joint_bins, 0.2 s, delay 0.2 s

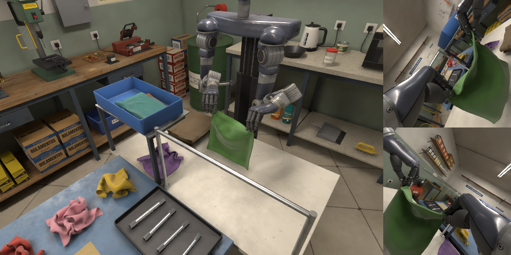R joints 5 2 -57 118 -21 -44 20, 400 119 251, 53 39 -75, 60 45 66, 0, tips 15 47 124, 22 54 127, 5 42 123, -12 47 122, -28 49 109. L joints 60 3 -3 124 65 -94 -72, 389 326 239, 56 2 -83, -70 55 -46, 0, tips 16 -40 125, 22 -54 127, 2 -50 125, -13 -47 121, -28 -49 110. Torso joints 627. Base. Camera 1129 740 845, -55 -59 -58, -71 70 -5

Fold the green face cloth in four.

128 145 131 115 140 124 131 0 128 128 128 128 128 128 128 128 128 128 128 128 128 128 128 119 136 121 115 115 137 134 0 128 128 128 128 128 128 128 128 128 128 128 128 128 128 128 128 128 128 128
